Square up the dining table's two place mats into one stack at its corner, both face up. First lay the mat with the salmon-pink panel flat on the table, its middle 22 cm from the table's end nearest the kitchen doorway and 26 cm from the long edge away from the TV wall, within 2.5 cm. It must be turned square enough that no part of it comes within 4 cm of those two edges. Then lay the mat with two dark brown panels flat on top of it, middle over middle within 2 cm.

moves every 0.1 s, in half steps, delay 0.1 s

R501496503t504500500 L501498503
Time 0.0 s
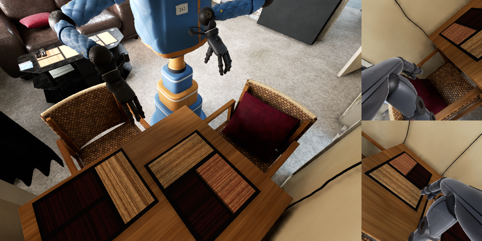C552 R448633369500600500563500422096t517487622i529606624m506607625r482607621e376579440 L539630435500600500437500578096t517513622i529394623m506393625r482393621e595571486

Rt516509501
Rt517514502
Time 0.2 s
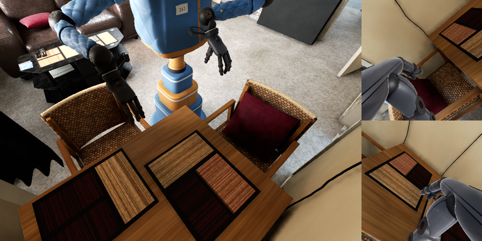C552 R448633369500600500563500422096t520488622i529606624m506607625r482607621e376579440 L539630435500600500437500578096t517513622i529394623m506393625r482393621e595571486

Rt516516500
Rt515515498
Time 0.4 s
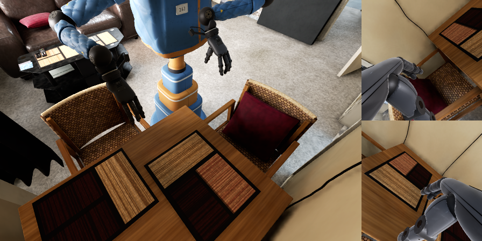C552 R448633369500600500563500422092t533498624i529606624m506607625r482607621e376579440 L539630435500600500437500578096t517513622i529394623m506393625r482393621e595571486

Rt514510497
Rt514505497
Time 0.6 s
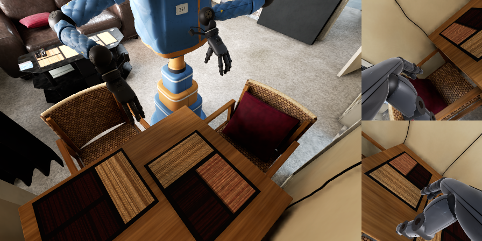C552 R448633369500600500563500422083t542507622i529606624m506607625r482607621e376579440 L539630435500600500437500578096t517513622i529394623m506393625r482393621e595571486

Rt514502496
Rt513502496
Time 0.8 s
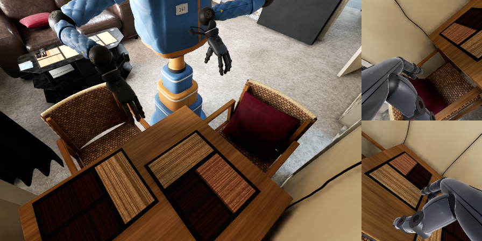C552 R448633369500600500563500422080t551510620i529606624m506607625r482607621e376579440 L539630435500600500437500578096t517513622i529394623m506393625r482393621e595571486

Rt513502495
Rt513502494
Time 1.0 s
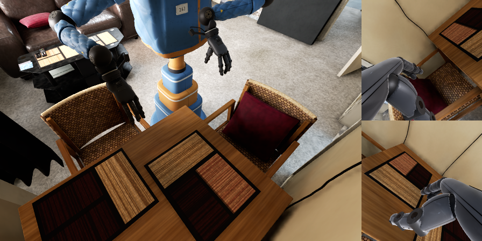C552 R448633369500600500563500422079t560511618i529606624m506607625r482607621e376579440 L540630435500600500437500578096t517513622i529394623m506393625r482393621e595571486

Rt512502494
Rt512502493
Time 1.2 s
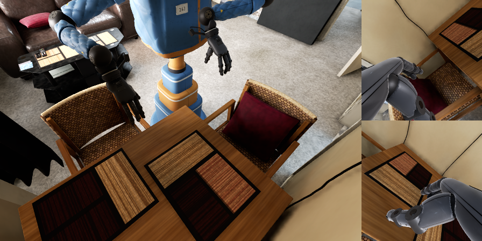C552 R448633369500600500563500422078t568512614i529606624m506607625r482607621e376579440 L540630435500600500437500578096t517513622i529394623m506393625r482393621e595571486

Rt512502493
Rt512502492
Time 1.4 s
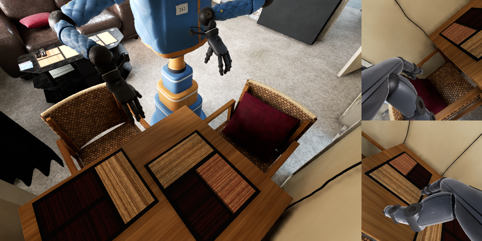C552 R448633369500600500563500422076t576514609i529606624m506607625r482607621e376579440 L540630435500600500437500578096t517513622i529394623m506393625r482393621e595571486

R499496504t511503492
R498494506t511504491
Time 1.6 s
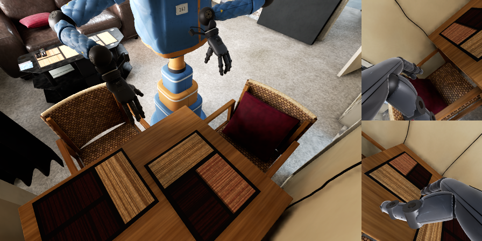C552 R448633369500600500563500422075t584515604i529606624m506607625r482607621e376579440 L540630435500600500437500578096t517513622i529394623m506393625r482393621e595571486

R500494506t510504491
Rt510504491
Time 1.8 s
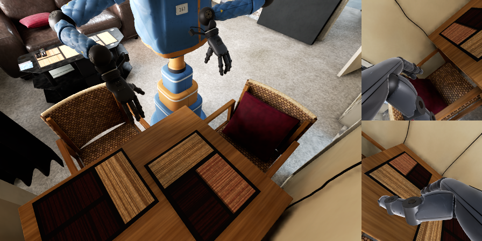C552 R448633369500600500563500422072t591517599i529606624m506607625r482607621e376579441 L539630435500600500437500578096t517513622i529394623m506393625r482393621e595571486

Rt509504490
Rt508504490
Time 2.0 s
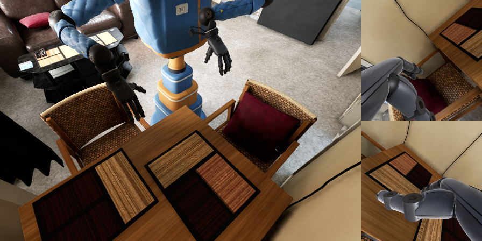C552 R448632369500600500563500422070t597520593i529606624m506607625r482607621e376579441 L539630435500600500437500578096t517513622i529394623m506393625r482393621e595571486

R504498501t508505489
R518500491496500499500t507505489 L507494504498500499500
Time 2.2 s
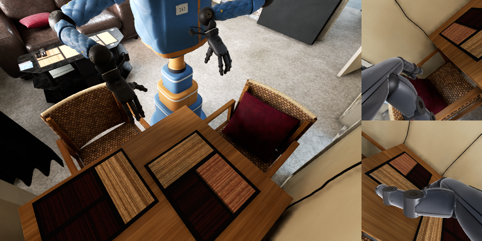C552 R448633369500600500563500422067t602523586i529606624m506607625r482607621e376579441 L539630435500600500437500578096t517513622i529394623m506393625r482393621e595571486

R536502478495500496500t507505489 L518490504495500496500
R556506468494500494500t506505489 L530486503493500496500
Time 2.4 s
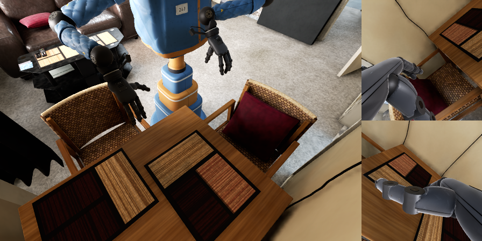C552 R451633367501600499563499422064t607526579i529606624m506607625r482607621e377579439 L541630435501600499437501578096t517513622i529394623m506393625r482393621e596571486

R568510457490500493500t506506488 L535484503493500496500
R571510455488500492500t505506488 L537482503494500494500
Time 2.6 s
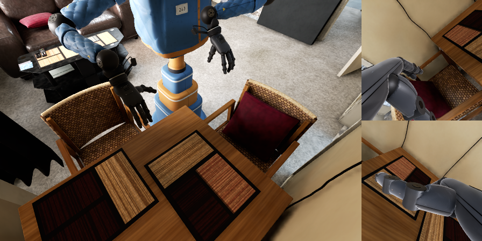C552 R458634363503600496563495423061t611529571i529606623m506607625r482607621e379579433 L544628435502600496437504578096t517513622i529394623m506393625r482393621e598570488

R571508455488500490500t504506488 L534482505494500494500
R573508456490500491500 L535482503492500493500
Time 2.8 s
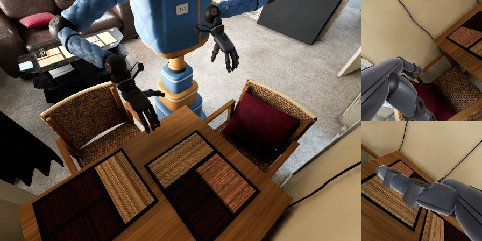C552 R466636357506600492563490423057t615533563i529606623m506607625r482607621e383579426 L548627435505600494437508578096t517513622i529394623m506393625r482393621e600568489

R573510454490500491500t501502495 L537484503492500493500
R575510455488500490500 L539484504494500494500e523482520
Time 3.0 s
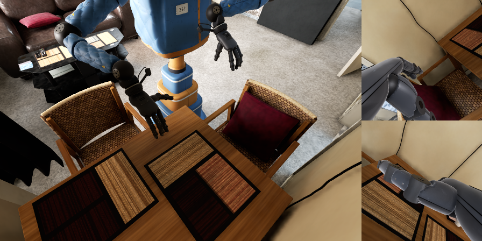C552 R474637352509599489562486423054t616536558i529606623m506607625r482607621e388582420 L552625435508599491438512577096t517513622i529394623m506393625r482393621e603567492

R577510455488500492500 L537484503493500496500e521480519
R579510456488500492500 L537482503491500495500
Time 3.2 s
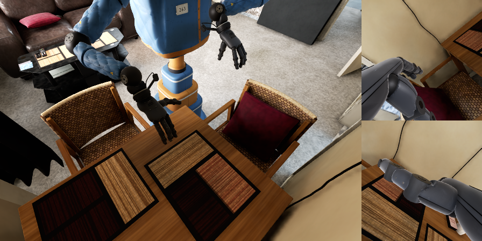C552 R482639346512598485562480424054t616536557i529606623m506607625r482607621e396590418 L557623435510599489438515577096t517513622i529394623m506393625r482393621e605565494

R579512456488500490500 L537482503492500493500
R577512455488500490500 L537482503494500494500
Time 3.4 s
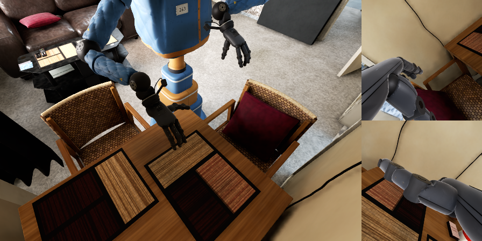C552 R491640341515597481561476425054t616536557i529606623m506607625r482607621e404596415 L561622435512598485438519576096t517513622i529394623m506393625r482393621e608563496

R575510457490500491500 L537484503494500494500
R562508465492500493500 L530486503493500496500
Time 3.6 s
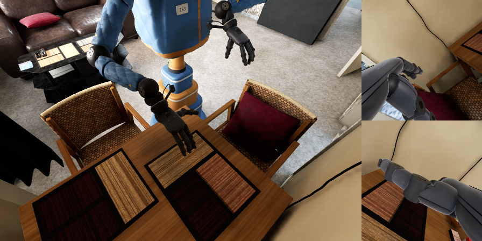C552 R499642335518596477560471426054t616536557i529606623m506607625r482607621e413601413 L565620435514597483439522576096t517513622i529394623m506393625r482393621e610562499

R546506475493500496500 L520490504495500496500
R525502489495500496500 L510492503
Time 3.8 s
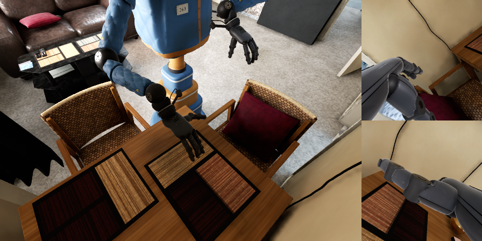C552 R506643331520595475559468426054t616536557i529606623m506607625r482607621e421604412 L568619435516597480439525575096t517513622i529394623m506393625r482393621e612561501

R509498499
hold
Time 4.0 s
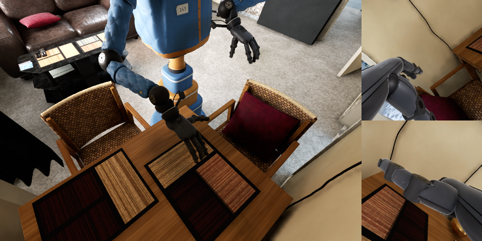C552 R508643330521594474559466427054t616536557i529606623m506607625r482607621e424605411 L569618435516597480439526575096t517513622i529394623m506393625r482393621e612561502

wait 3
L501498504
L500496506
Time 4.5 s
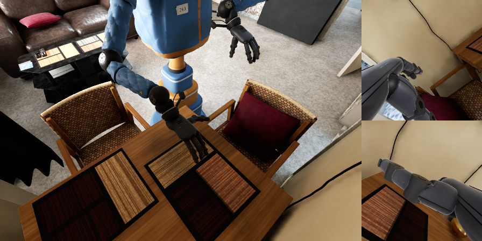C552 R508643330522594473559466427054t616536557i529606623m506607625r482607621e424605411 L569618435516597480439526575096t517513622i529394623m506393625r482393621e612561502

hold
hold
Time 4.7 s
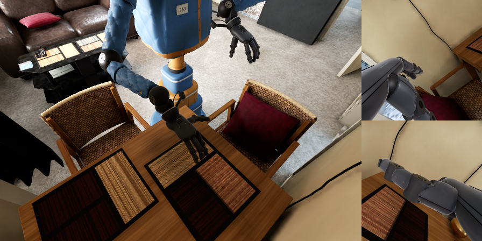C552 R508643330522594473559466427054t616536557i529606623m506607625r482607621e424605411 L569618435516597480439526575096t517513622i529394623m506393625r482393621e612561502

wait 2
L499500502
R499494504 L499504502e502526507
Re501510496 L501508504e503544511
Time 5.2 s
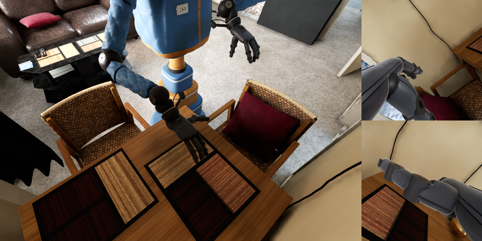C552 R508643330522594473559466427054t616536557i529606623m506607625r482607621e424605411 L569618435516597480439526575096t517513622i529394623m506393625r482393621e612561502

L501512504e505544512
Re500512494 L501514503e502542507
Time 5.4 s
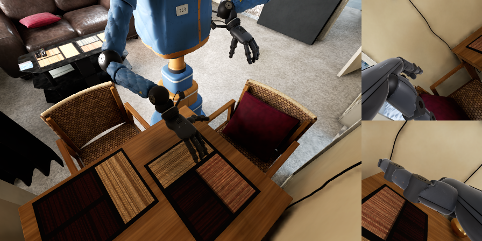C552 R508643330522594473559466427054t616536557i529606623m506607625r482607621e424606411 L569619435516597480439526575096t517513622i529394623m506393625r482393621e612566504

Re501512492 L499516502e500544506
Re501516492 L499520502e500550506
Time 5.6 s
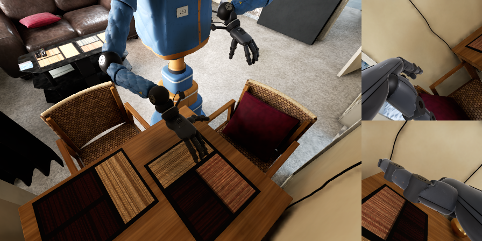C552 R508643330522594473559466427054t616536557i529606623m506607625r482607621e424608411 L569621435516597480439526575096t517513622i529394623m506393625r482393621e613570504

R501494503e499518491 L501524504e500552506
Re499520489 L501526504e500554506
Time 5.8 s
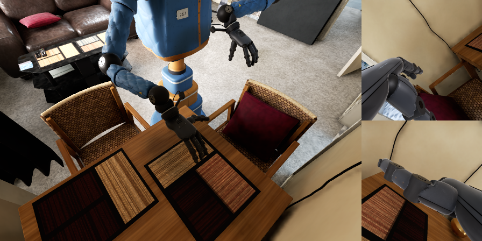C552 R508643330522594473559466427054t616536557i529606623m506607625r482607621e423609410 L569624435516597480439526575096t517513622i529394623m506393625r482393621e613576505

Re497522489 L499526502e499556504
Re497524489 L499530502e499558504
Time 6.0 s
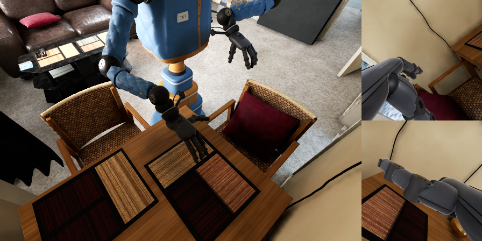C552 R508643330522594473559466427054t616536557i529606623m506607625r482607621e423612409 L569627435516597480439526575096t517513622i529394623m506393625r482393621e613582506

Re497524489 L499532502e499560504
R499494502e498524487 L499536504e499562504
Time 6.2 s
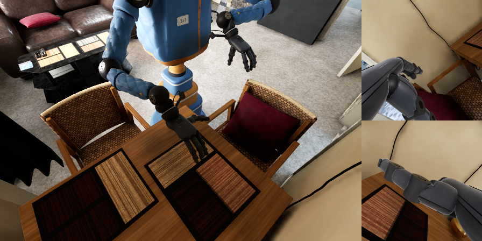C552 R508643330522594473559466427054t616536557i529606623m506607625r482607621e422614408 L569631435516597480439526575096t517513622i529394623m506393625r482393621e612588506

Re499526485 L501536503e499564504
Re499528485 L501538503e499566502
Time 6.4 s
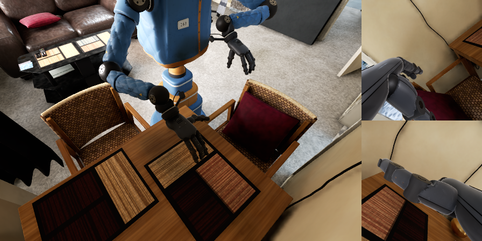C552 R508643330522594473559466427054t616536557i529606623m506607625r482607621e421617407 L569635435516597480439526575096t517513622i529394623m506393625r482393621e612595506

Re499528485 L501540503e497568501
Re499528485 L499540502e497568501
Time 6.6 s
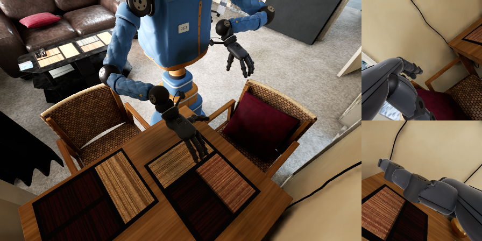C552 R508643330522594473559466427054t616536557i529606623m506607625r482607621e421620405 L569640435516597480439526575096t517513622i529394623m506393625r482393621e612603507

Re501528484 L499542504e497568501
Re501528484 L499542504e497568501
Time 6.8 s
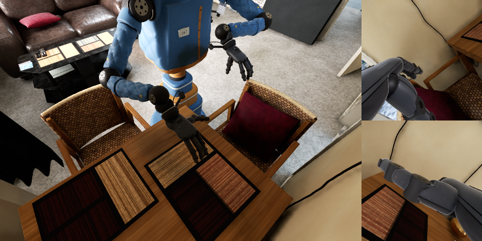C552 R508643330522594473559466427054t616536557i529606623m506607625r482607621e420623404 L569644435516597480439526575096t517513622i529394623m506393625r482393621e612611507

Re501526484 L499542502e496568501
Re501526484 L499542502e496566501
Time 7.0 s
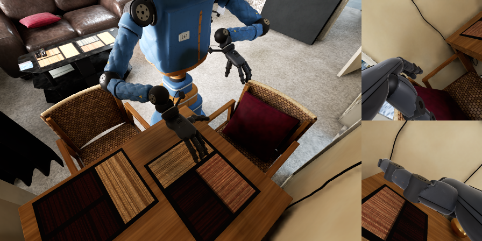C552 R508643330522594473559466427054t616536557i529606623m506607625r482607621e420626402 L569650435516597480439526575096t517513622i529394623m506393625r482393621e611618507

Re504526482 L499544502e496566501
Re504526482 L499540502e496564501
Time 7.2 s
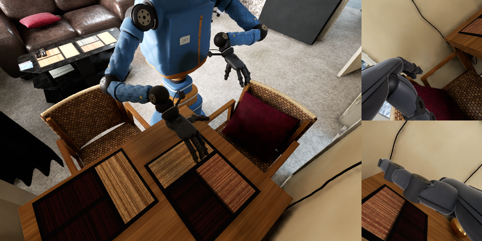C552 R508643330522594473559466427054t616536557i529606623m506607625r482607621e420629400 L569655435516597480439526575096t517513622i529394623m506393625r482393621e611626507

Re504526482 L501538504e496562501
Re504526482 L501536504e496562499
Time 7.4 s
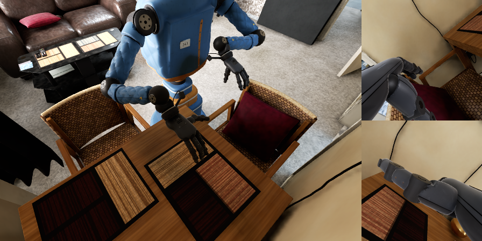C552 R508643330522594473559466427054t616536557i529606623m506607625r482607621e420632398 L569660435516597480439526575096t517513622i529394623m506393625r482393621e610633507

Re506526481 L499538502e494564498
Re506526481 L499538502e494562498
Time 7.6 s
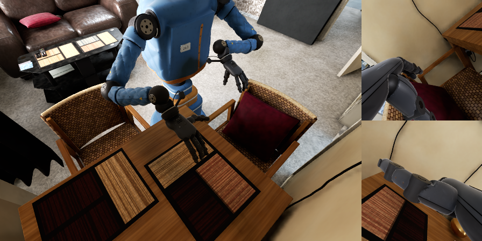C552 R508643330522594473559466427054t616536557i529606623m506607625r482607621e420635397 L569664435516597480439526575096t517513622i529394623m506393625r482393621e610640507

Re506526481 L501536503e494562498
Re506526481 L501534503e495562496
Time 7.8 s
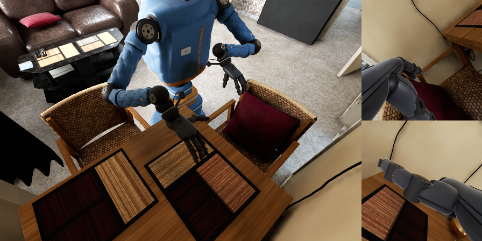C552 R508643330522594473559466427054t616536557i529606623m506607625r482607621e420637395 L569669435516597480439526575096t517513622i529394623m506393625r482393621e609647507

Re508526482 L499534502e494562494
Re509526480 L499532502e492562493
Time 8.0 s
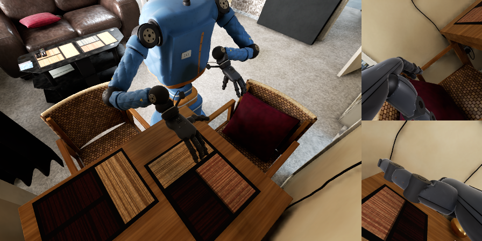C552 R508643330522594473559466427054t616536557i529606623m506607625r482607621e420640393 L569673435516597480439526575096t517513622i529394623m506393625r482393621e609654506

Re508524482 L499528502e492558493
R501498504e507522483 L501526504e493552496
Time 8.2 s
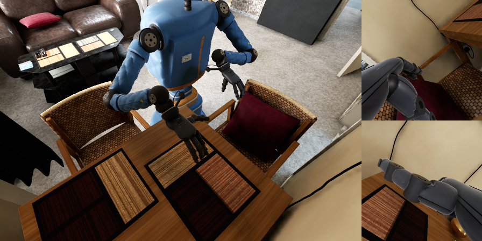C552 R508643330522594473559466427054t616536557i529606623m506607625r482607621e421643390 L569676435516597480439526575096t517513622i529394623m506393625r482393621e608661506

Re509518486 L501522504e492546499
R499498502e508516488 L499520502e489542503
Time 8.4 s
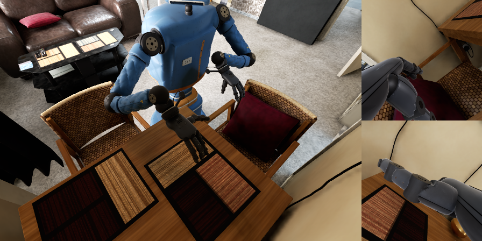C552 R508643330522594473559466427054t616536557i529606623m506607625r482607621e421645389 L569680435516597480439526575096t517513622i529394623m506393625r482393621e607667505

Re507512490 L499518502e489538503
L499514502e489532503
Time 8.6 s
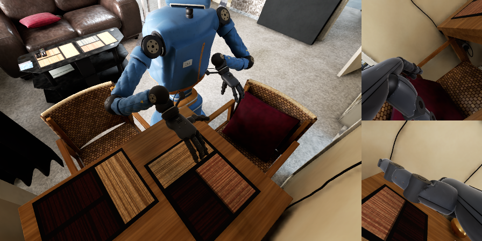C552 R508643330522594473559466427054t616536557i529606623m506607625r482607621e422647387 L569682435516597480439526575096t517513622i529394623m506393625r482393621e606672505

R501498503 L499512502e488528505
L499508502e487526506
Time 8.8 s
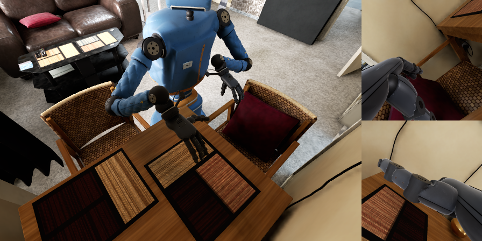C552 R508643330522594473559466427054t616536557i529606623m506607625r482607621e422648386 L569684435516597480439526575096t517513622i529394623m506393625r482393621e604676505

L499504502e485524508
L499502504e487518508
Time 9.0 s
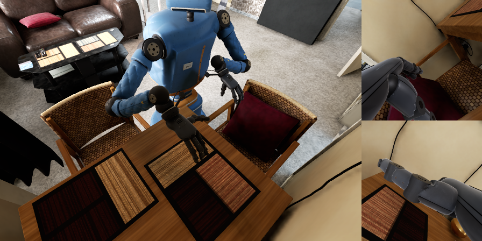C552 R508643330522594473559466427054t616536557i529606623m506607625r482607621e423648386 L569685435516597480439526575096t517513622i529394623m506393625r482393621e603679506

Le494508506
hold
